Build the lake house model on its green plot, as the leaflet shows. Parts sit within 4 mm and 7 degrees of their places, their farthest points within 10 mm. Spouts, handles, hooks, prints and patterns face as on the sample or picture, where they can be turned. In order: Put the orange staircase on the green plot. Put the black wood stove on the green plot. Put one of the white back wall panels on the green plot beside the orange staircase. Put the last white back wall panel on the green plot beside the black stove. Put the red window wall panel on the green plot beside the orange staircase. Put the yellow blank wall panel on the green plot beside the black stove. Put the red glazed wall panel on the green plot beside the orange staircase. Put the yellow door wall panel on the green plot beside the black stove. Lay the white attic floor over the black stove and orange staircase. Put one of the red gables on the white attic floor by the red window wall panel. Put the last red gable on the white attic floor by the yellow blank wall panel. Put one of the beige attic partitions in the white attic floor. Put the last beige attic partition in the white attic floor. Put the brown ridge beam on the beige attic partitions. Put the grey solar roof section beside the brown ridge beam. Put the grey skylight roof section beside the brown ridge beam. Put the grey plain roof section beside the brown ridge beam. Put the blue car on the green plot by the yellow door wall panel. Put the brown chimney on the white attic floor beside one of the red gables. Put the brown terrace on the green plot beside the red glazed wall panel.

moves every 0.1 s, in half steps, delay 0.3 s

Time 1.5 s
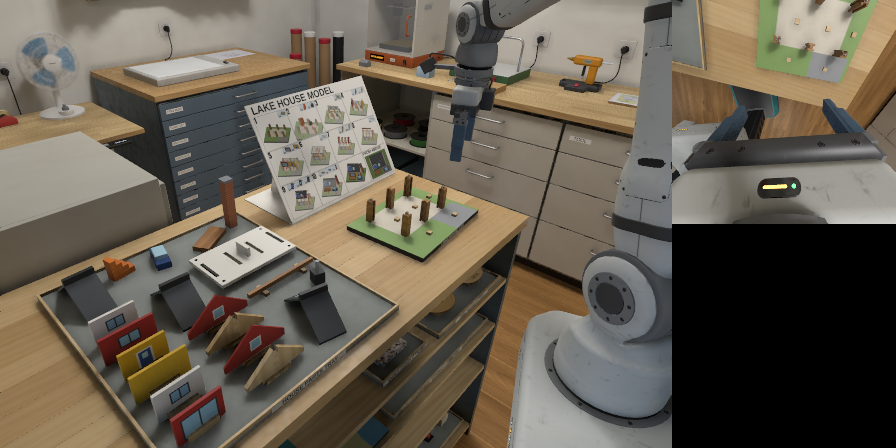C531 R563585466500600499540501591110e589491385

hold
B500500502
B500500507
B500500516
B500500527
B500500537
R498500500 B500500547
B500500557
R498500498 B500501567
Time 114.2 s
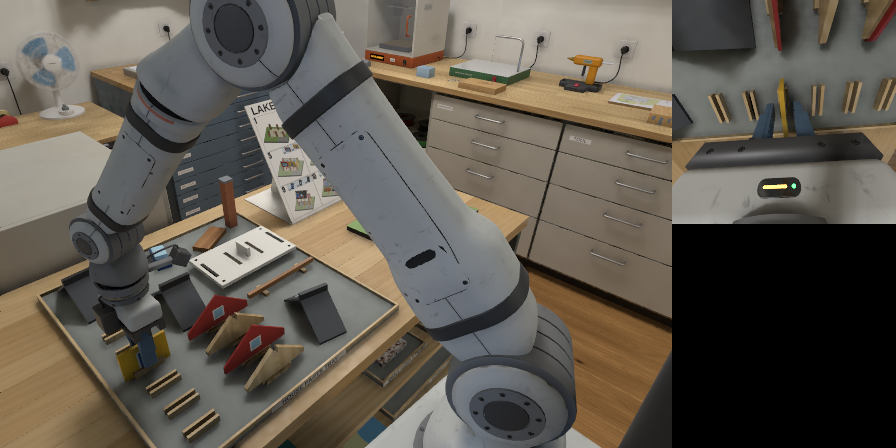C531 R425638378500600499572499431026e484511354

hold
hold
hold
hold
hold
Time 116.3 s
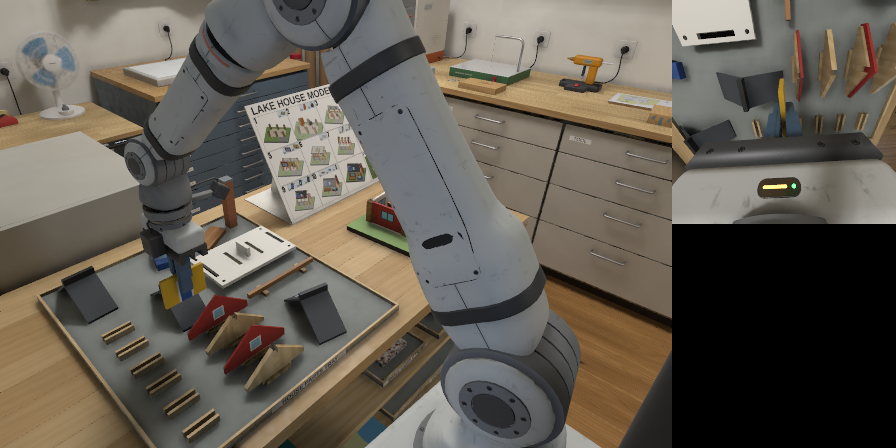C531 R440620405500600499573499432005e501504363

R580488582
R584488580
R589490578
R589490578502498500500
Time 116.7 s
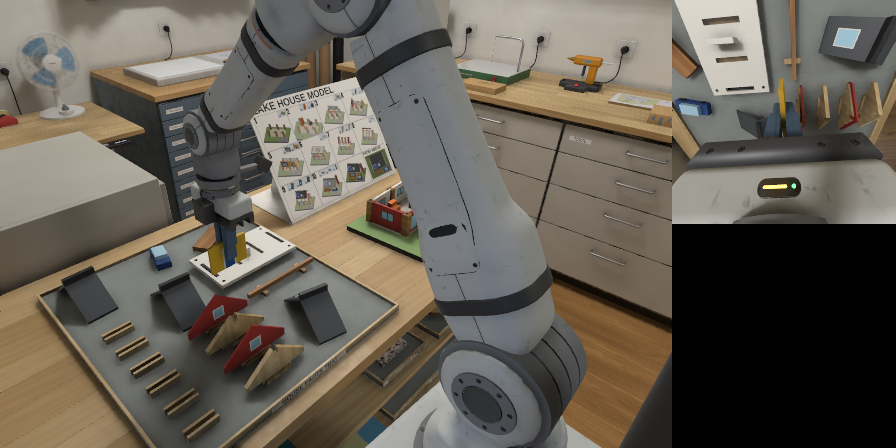C531 R454617420500600499574500433005e506503368

R589492576
R591492574
R593494572
R593494570500498498500
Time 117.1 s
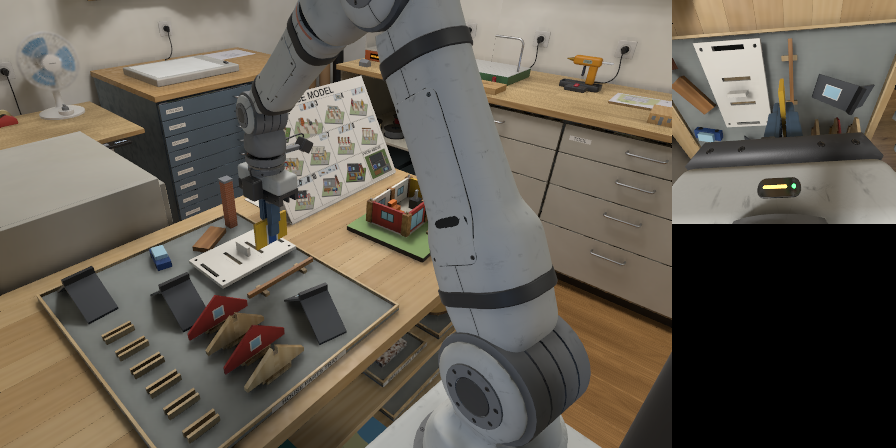C531 R474615438500600499575500434005e516503375

R593496568
R595496568
R595496568
R595496568
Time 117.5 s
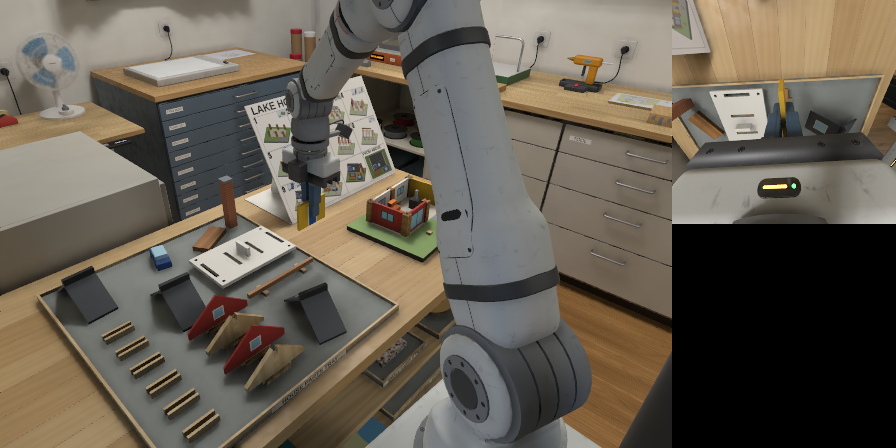C531 R492613453500600499575500434005e523505382

R597496567500498500500
R597498565
R597498565
R597498565
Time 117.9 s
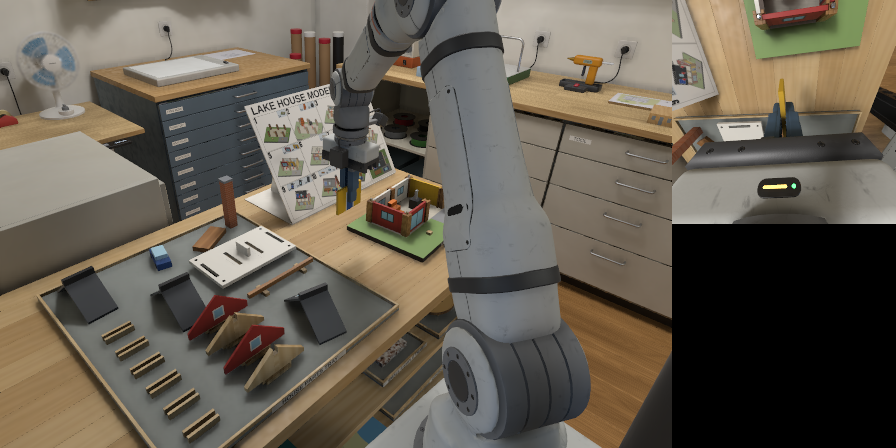C531 R509613465500600499575500434005e529507388

R599498563500498498500
R599498563
R599500563
R597504561
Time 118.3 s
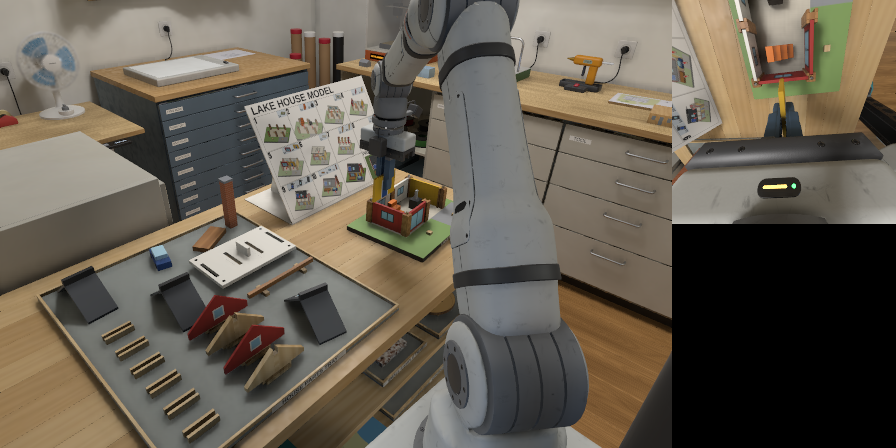C531 R531612480499600499576500435005e539515398

R592514554502498500500
R580526548
R551534532
R523534515
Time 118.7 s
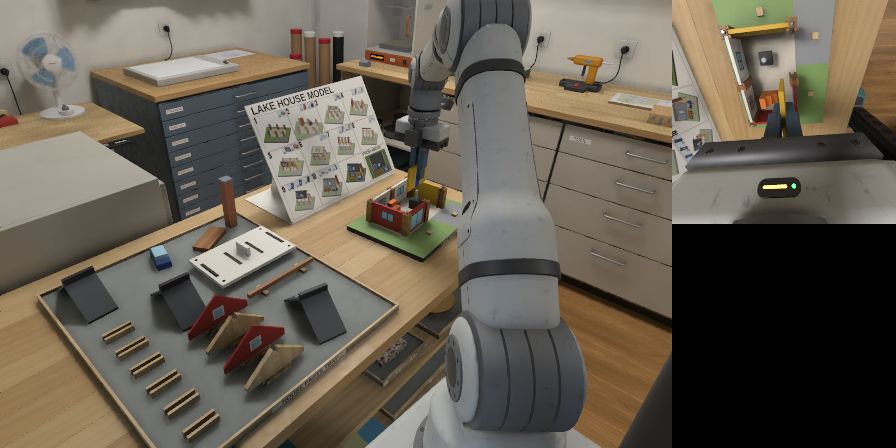C531 R552613493500600499577499436005e548524407

R504520502
hold
hold
hold
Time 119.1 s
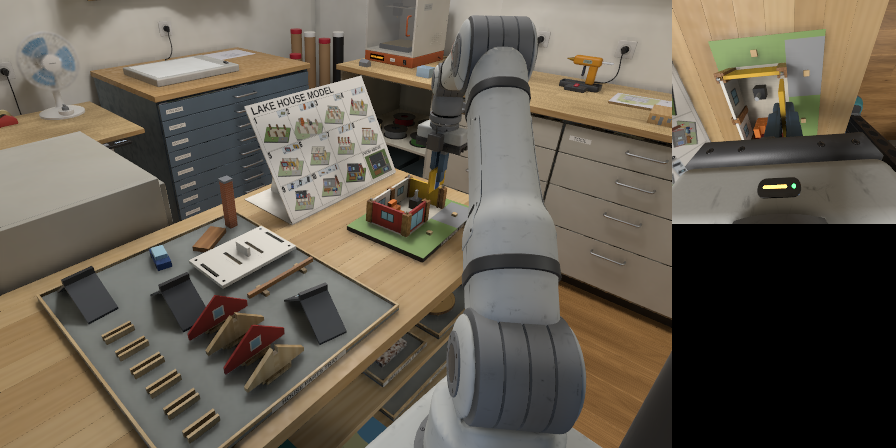C531 R561619498500600499577500436005e551530411

hold
R500504500
R500510500
R500512500
R500510498
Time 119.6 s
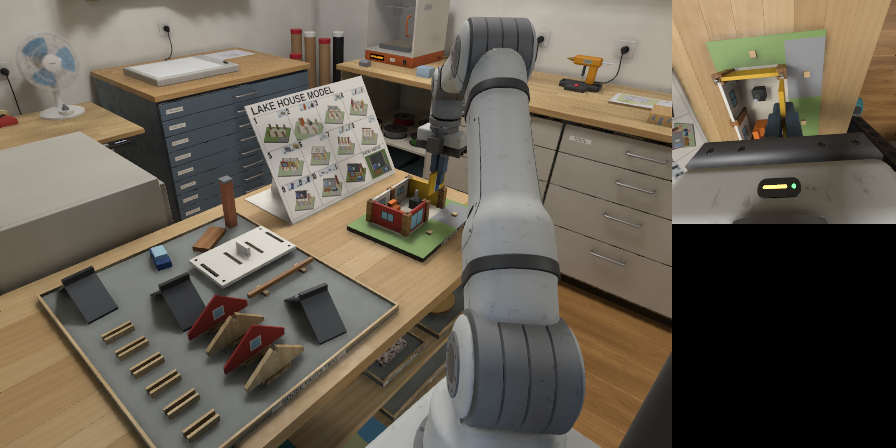C531 R561620498500600499577500436005e551530411

R500508498
hold
R502502502
R500502502
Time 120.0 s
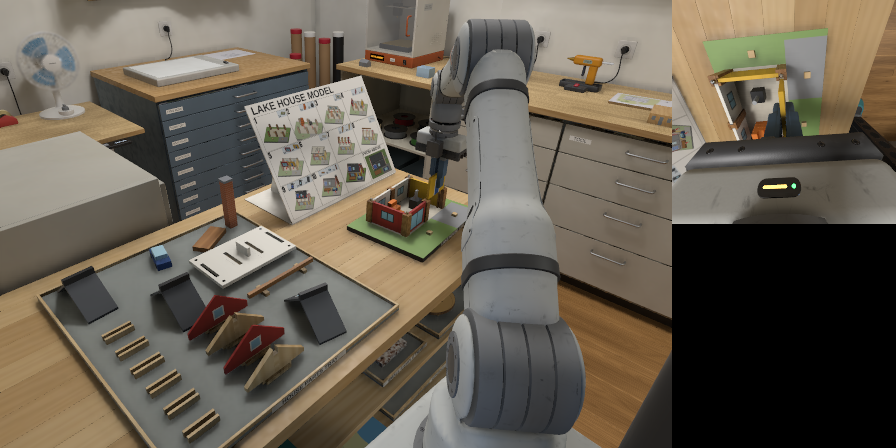C531 R561622498500600499577500436005e551530412

hold
hold
R498500500
R498500498
R500500496
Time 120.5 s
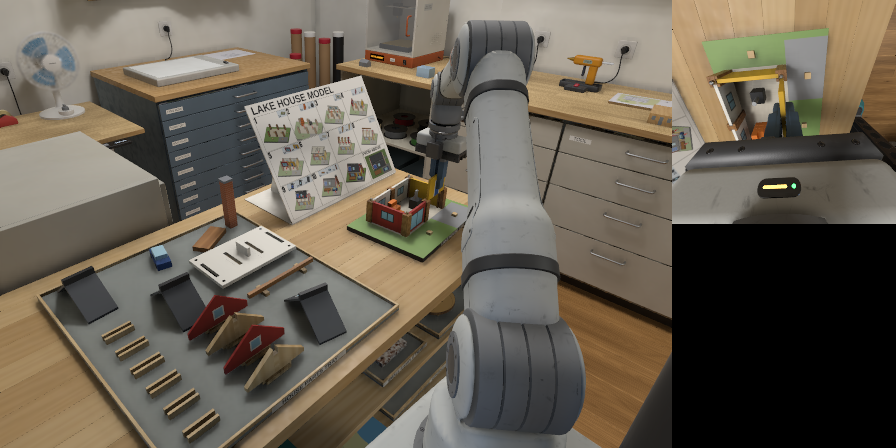C531 R561622498500600499577500436005e551531412

R502502498
R502504500498500500500
R500506500
R500508500
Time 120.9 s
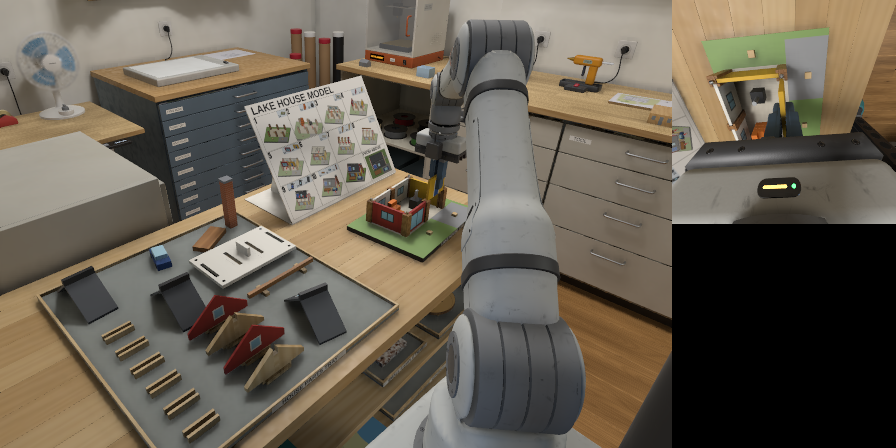C531 R561623498500600500577500436005e551530412

R500508500
R500510500
R500512500
R500512500
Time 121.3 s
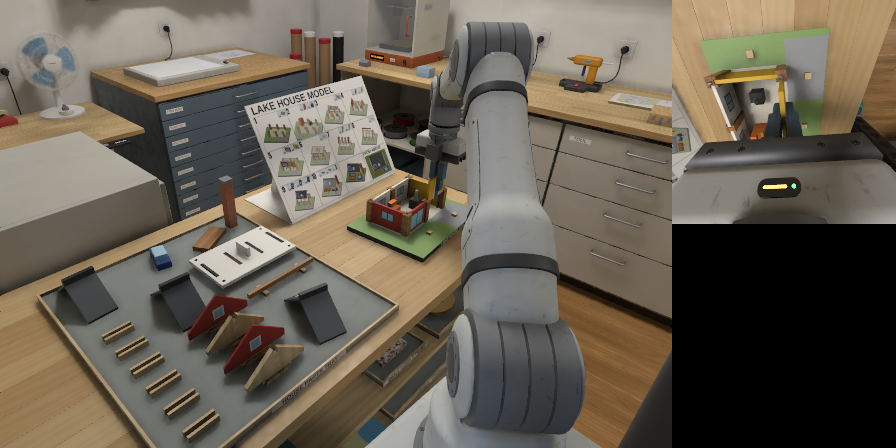C531 R561624498500600499577499436005e551531413

R500510500
R500510500
R500510500
R500510500
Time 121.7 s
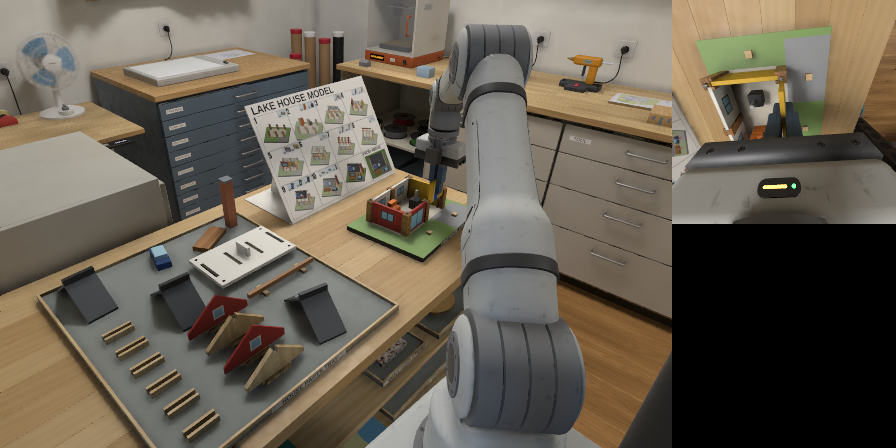C531 R561626498500600499577499436005e551532413

R500510500
R500512500
R500512500
R500512500
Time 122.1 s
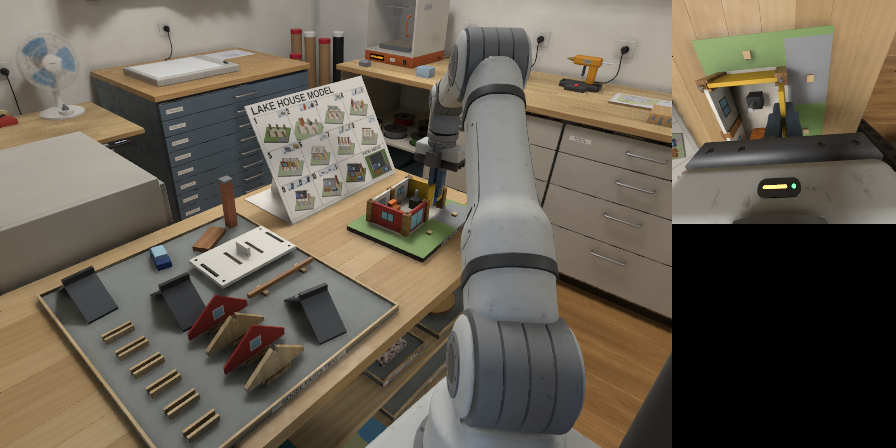C531 R561628498500600499577499436005e551533414

R500510500
R500510500
R500510500
R500512500
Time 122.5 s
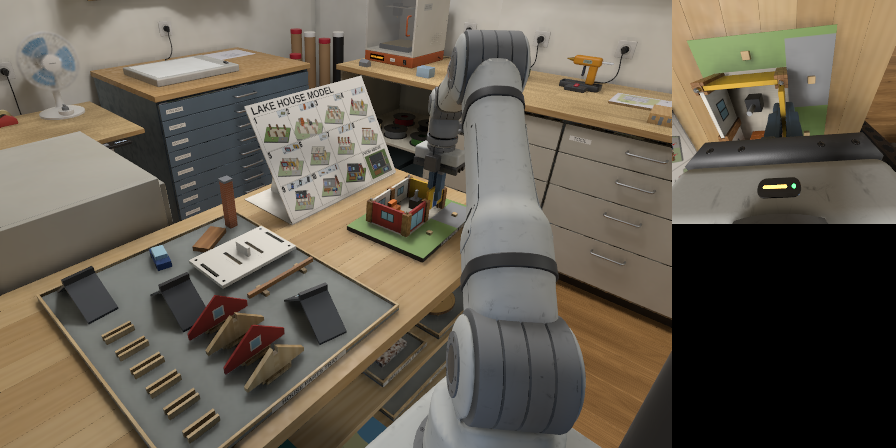C531 R561631498500600499577499436005e552534415

R500512500
R500510500
R500510500
R502512500
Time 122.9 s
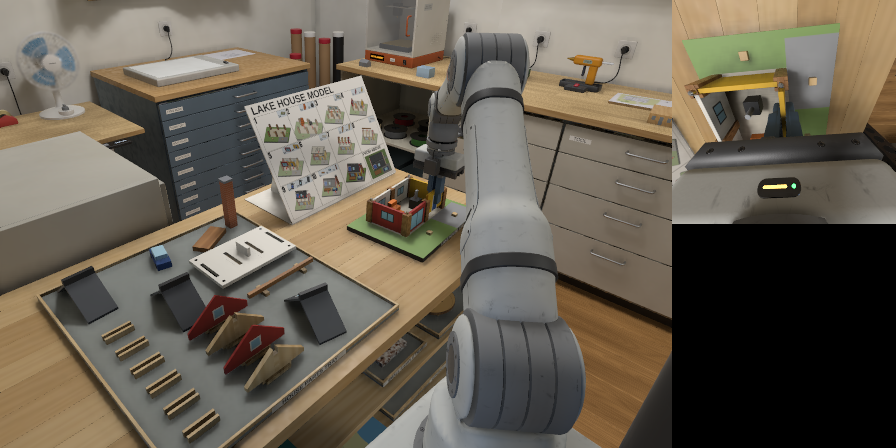C531 R561633498500600499577499436005e552535415

R500512500
R500508500
hold
hold
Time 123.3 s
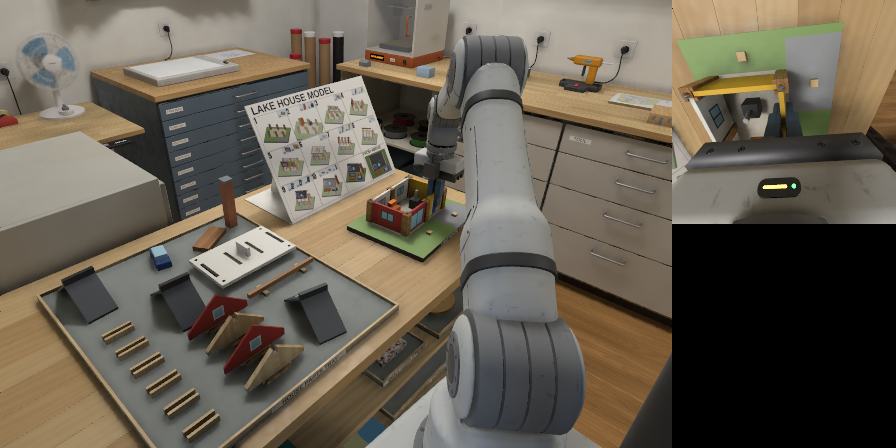C531 R561636498500600499577499436005e552536416

R500502500
R500500500500500500512
hold
hold
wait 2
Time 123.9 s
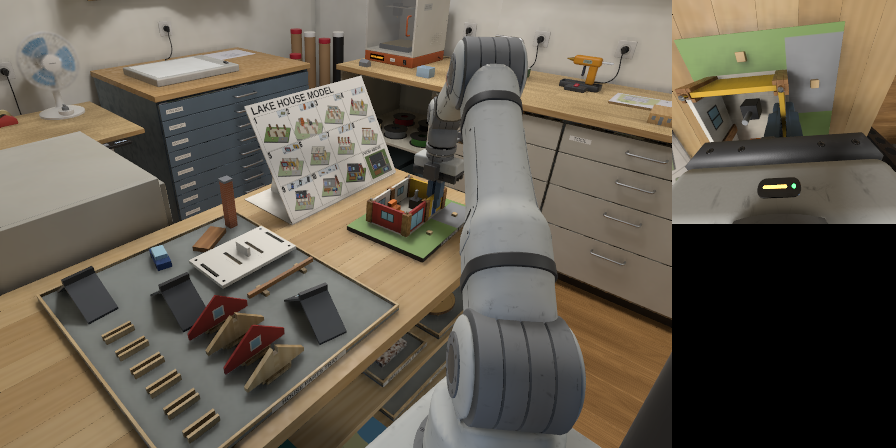C531 R561636498500600499577499436006e552536416

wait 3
R502478498
R500456498
R492434494500492500500
R479432487500482500500
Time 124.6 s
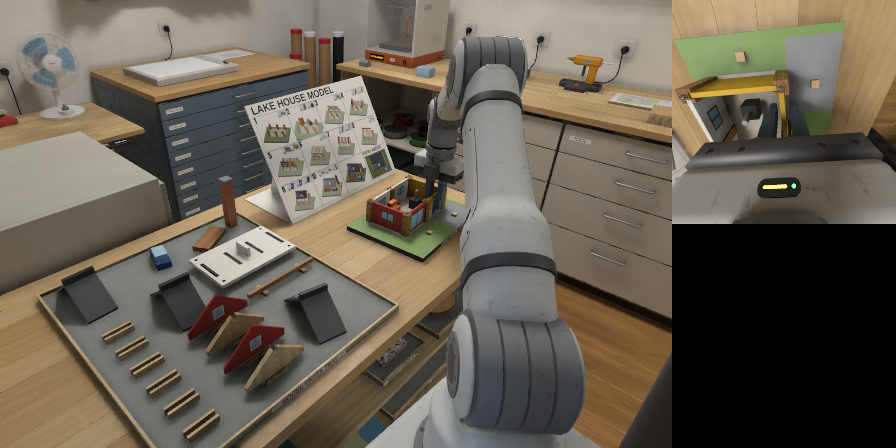C531 R561636498500600499577499436017e552536416

R451446472500470500500
R424468456500464500503
R404486446500460500500
R397496441500460500500
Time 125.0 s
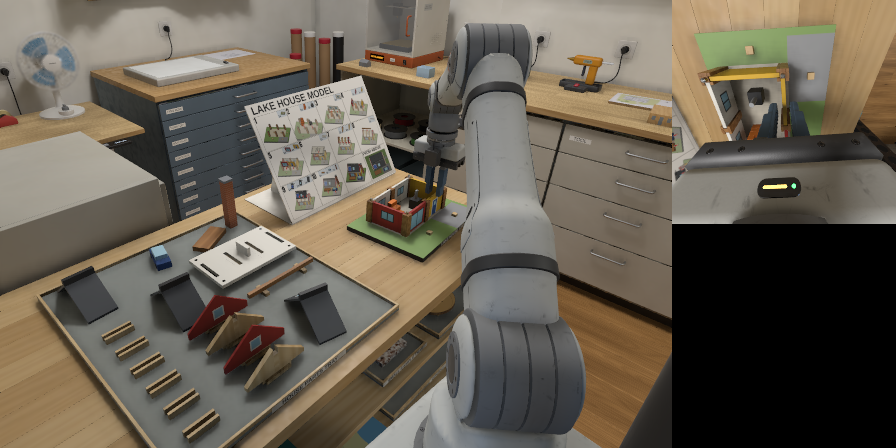C531 R558624496500600499582500443017e549528410

R397500441500462500500
R394500443500462500500
R394500445498462502500
R392502447498460502504
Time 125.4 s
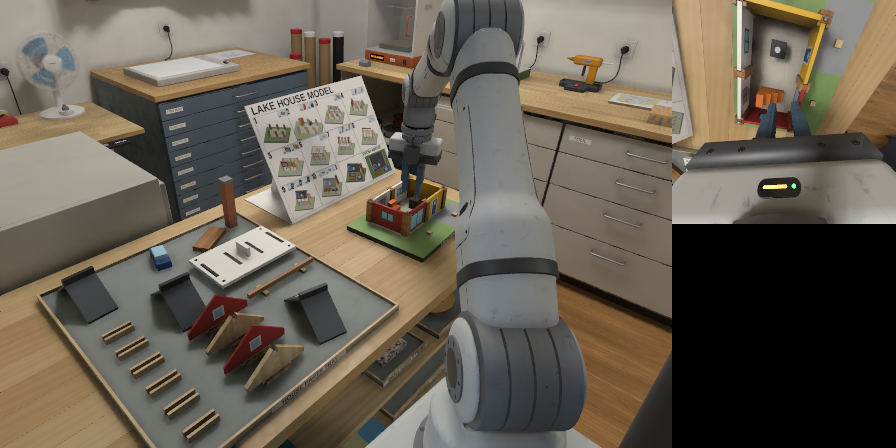C531 R541621487500600499593500464020e542520404

R392502449500460500500
R392502451500462500500
R390502453500462500500
R390504455500462502500
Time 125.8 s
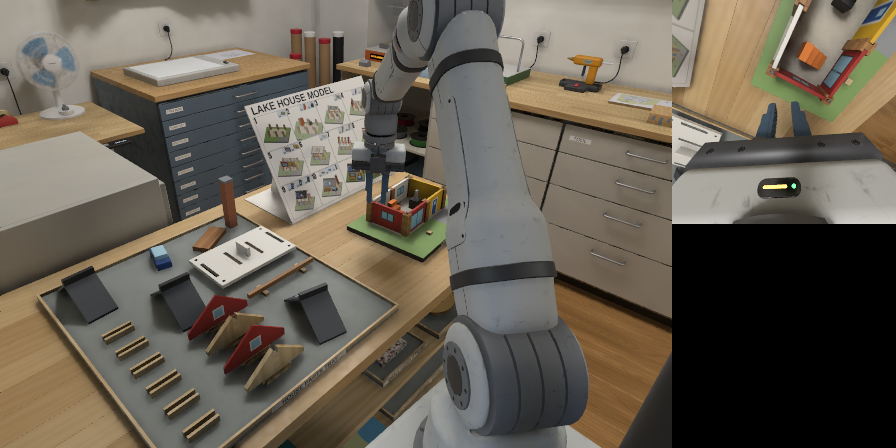C531 R520621476500600499600500491023e532515398

R390504455500460502500
R390504457498462500503
R388506461498462500500
R386506463500462500505
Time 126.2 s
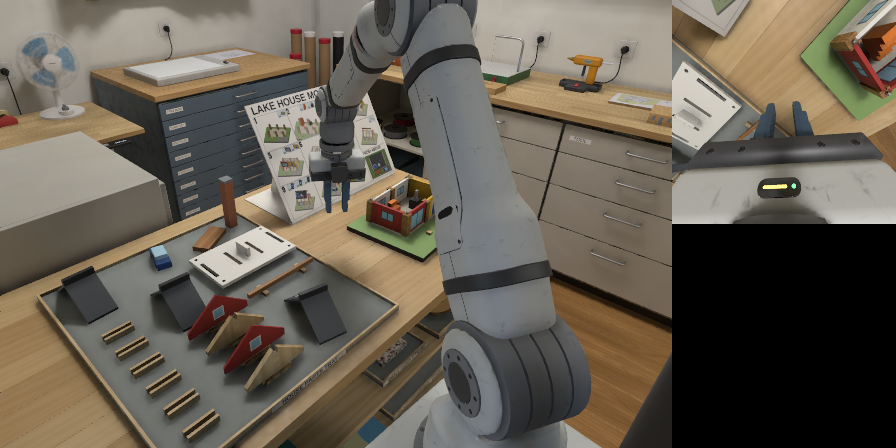C531 R495622465500600500598500522024e520512391

R386506463500460502500
R389508465500460502500
R401518469500462502500
R417528476500466500500
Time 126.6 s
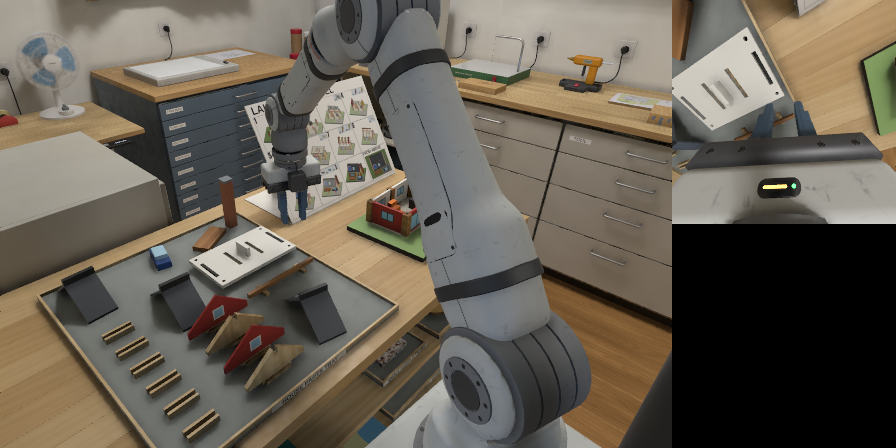C531 R472623457501600499588499547029e508515389

R449532484500474500500
R474528493500482502500
R494518498
hold
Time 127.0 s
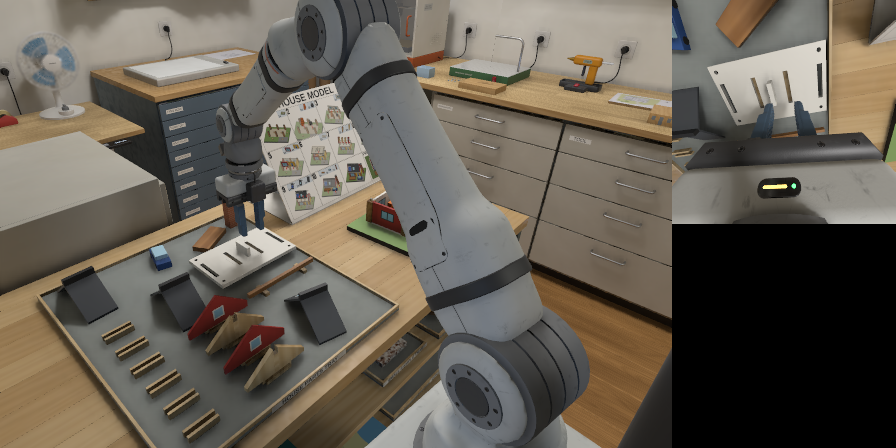C531 R453627451501600499573500568029e499520389

R500500500500500500500
hold
R502502500
R500516500
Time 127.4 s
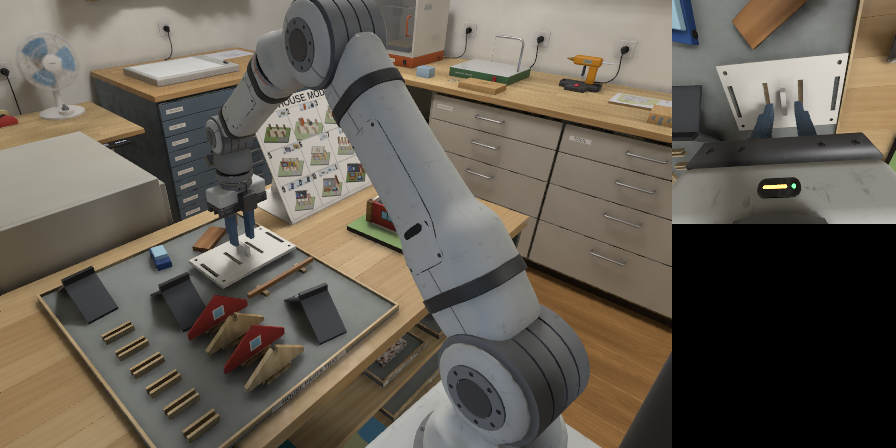C531 R451630451500600499569500572029e498521389

R500532500
R500538502
R500532500
R500516500
hold
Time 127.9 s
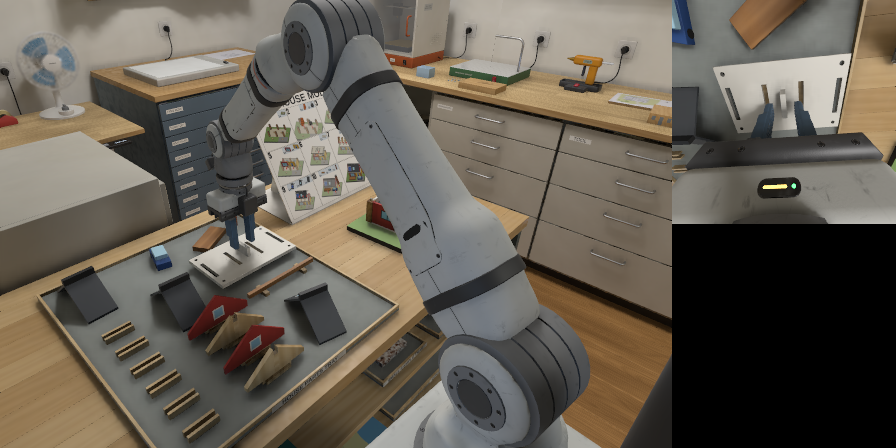C531 R451635451501600499569500572029e497523391

hold
R500500500500500500471
hold
hold
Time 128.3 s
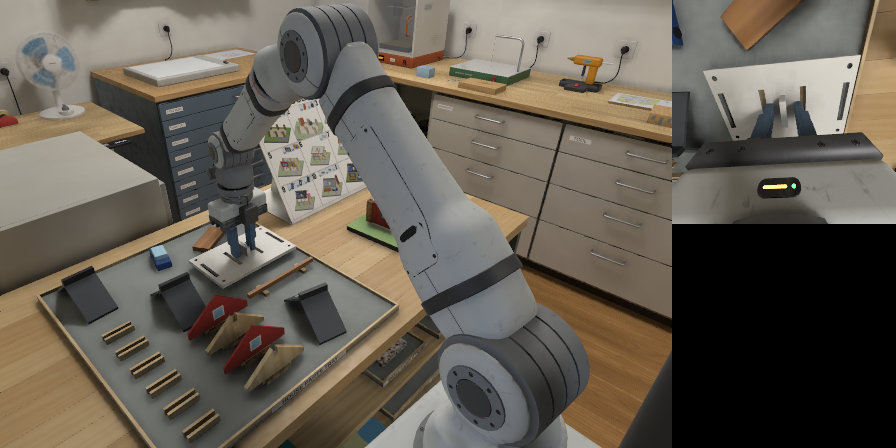C531 R451638451500600499569500572029e496524392

hold
hold
hold
hold
hold
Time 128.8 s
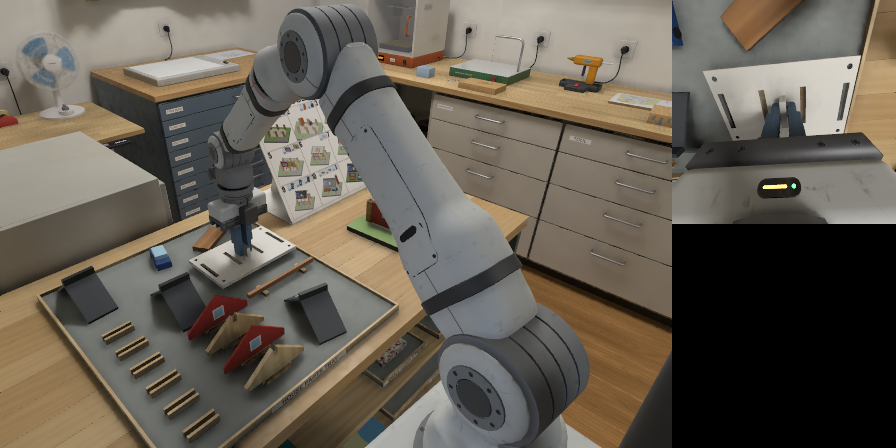C531 R451638451501600499569500572008e496524392

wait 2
R502476500
R508454504
R535436518502498500500
R569436533
R592444546500498500500
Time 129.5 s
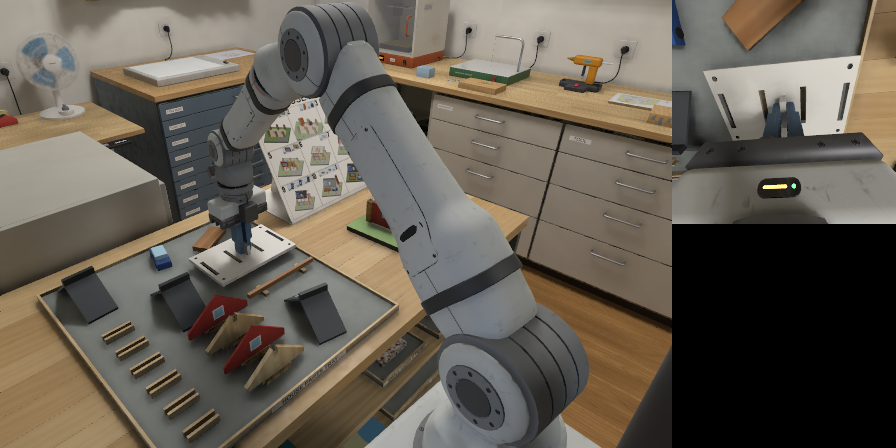C531 R451634451500600499569500572007e497522391

R600458551
R602468551500498500500
R604472551
R606472553500498498500
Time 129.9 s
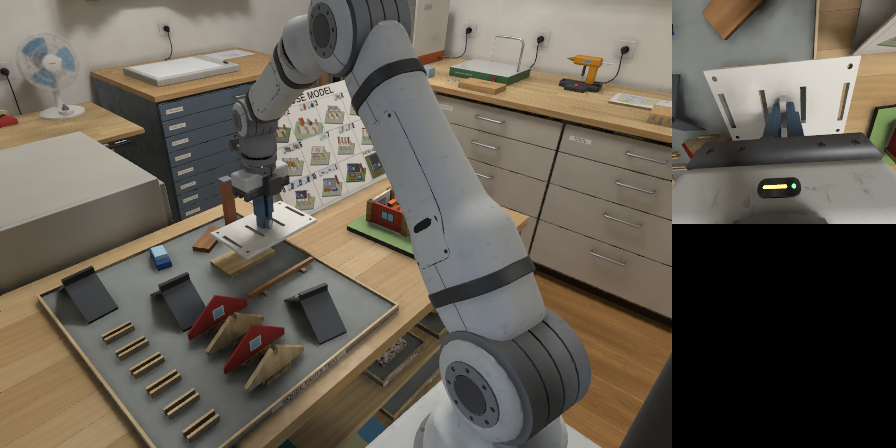C531 R468623459500600499568500573007e508517391

R606476553500498498500
R604480553
R606482553500498500500
R606484553500496500500
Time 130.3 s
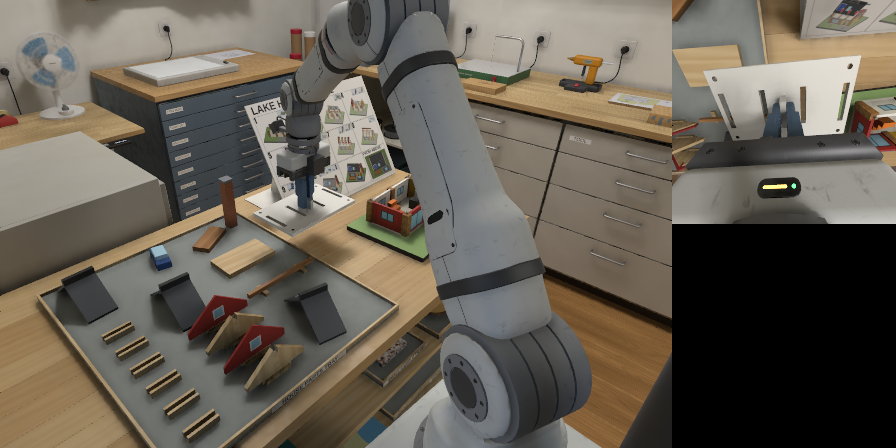C531 R489617470500600499567500574007e518515394

R606486553
R606488553
R606492553500498498500
R606496553
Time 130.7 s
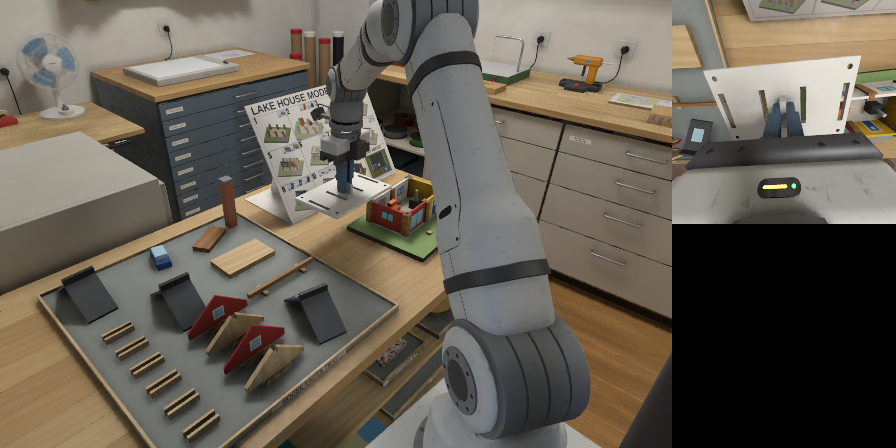C531 R510614481500600499565501576007e528517399

R604500555502498500500
R600512551502498500500
R588526542
R555534527
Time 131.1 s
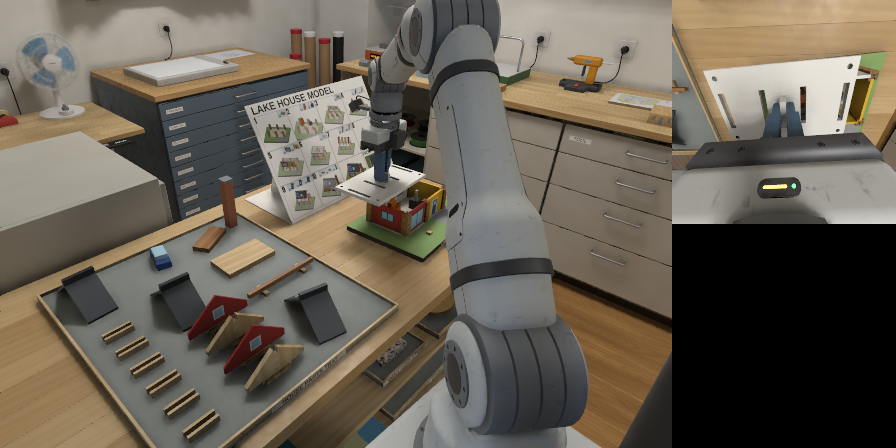C531 R532613492500600499564501576007e537522405

R523532513
R504518502
R500506500500498500500
R500500500
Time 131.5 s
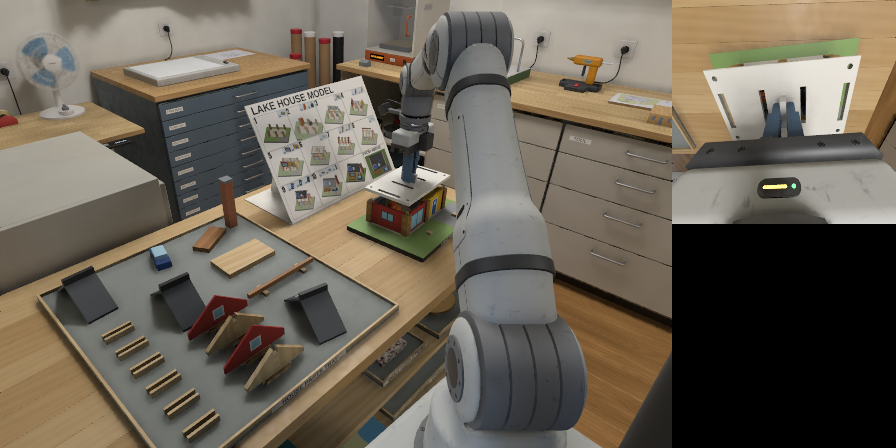C531 R544619498500600499564501577007e543529411

hold
hold
R500504498
R500508498
R500510498
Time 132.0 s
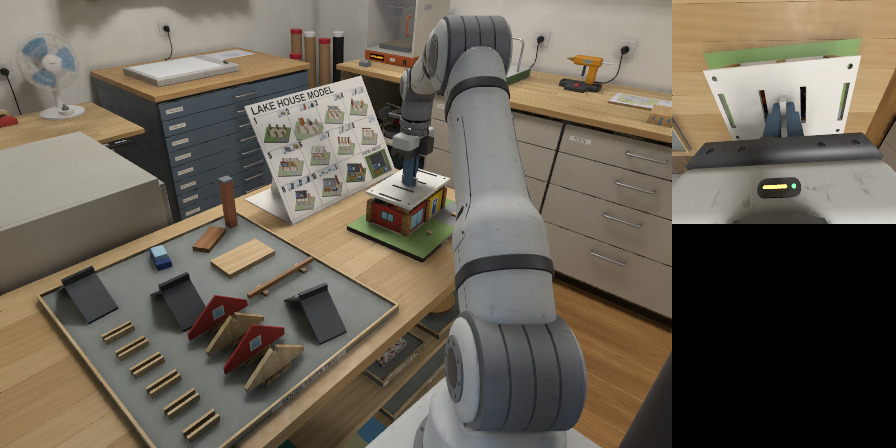C531 R544620498500600499563501577007e543529411

R500508500
R500506500
R500504500
R500504498
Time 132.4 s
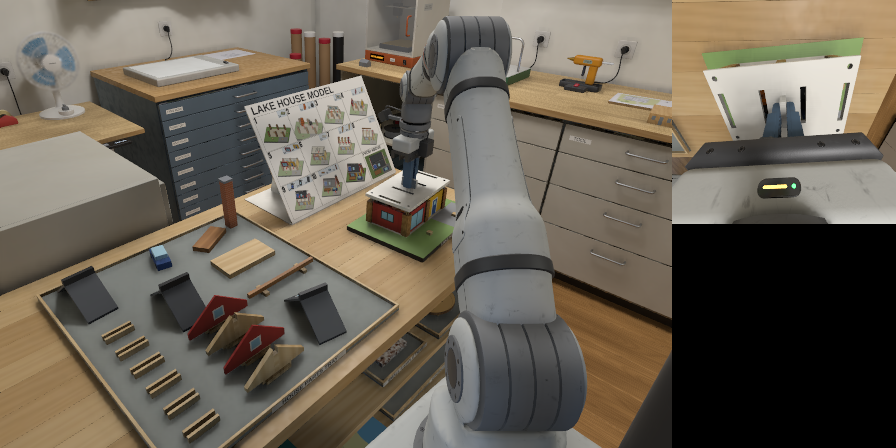C531 R544622498500600499563501577007e543529412

R500508498
R502508500
R502510500
R502512500
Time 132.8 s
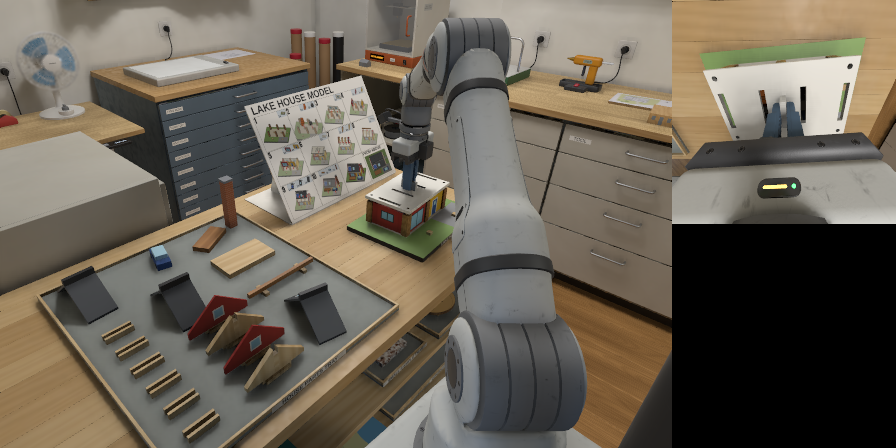C531 R544623498500600499563501577007e543530412

R500508498
hold
hold
R500500500
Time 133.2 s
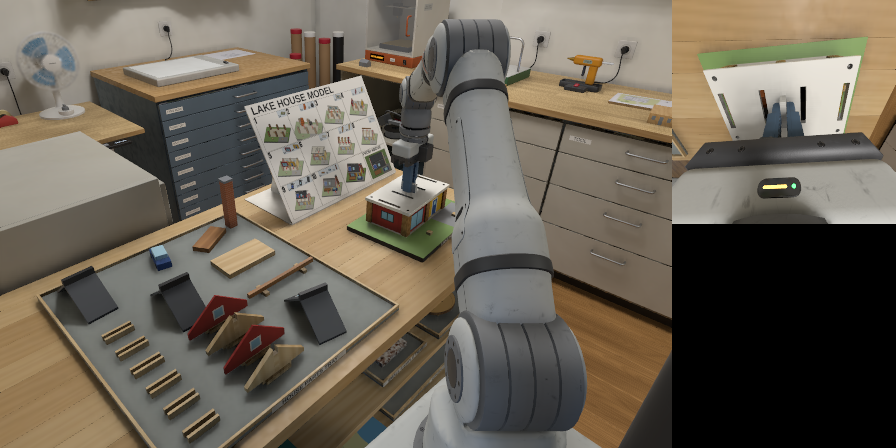C531 R544625498500600499563500577007e543530412

R500500500500500500511
hold
hold
hold
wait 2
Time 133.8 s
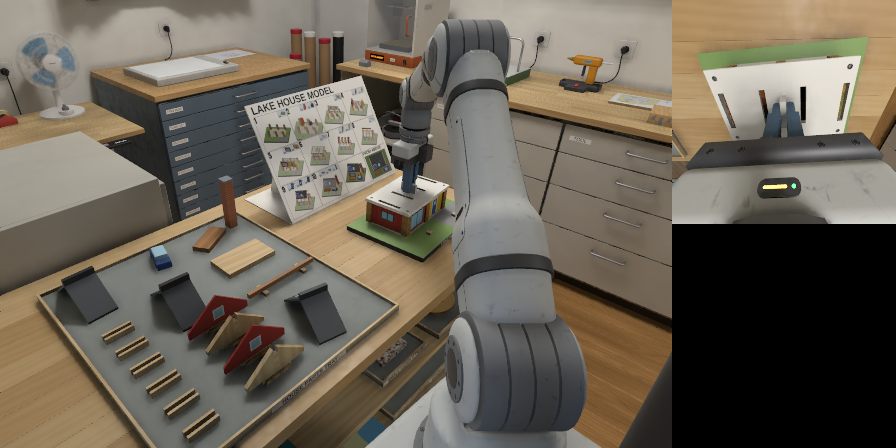C531 R544625498500600499563501577014e543530412

R500478500
R498458496500502500500
R483442473500512500500
R464446446500522500500
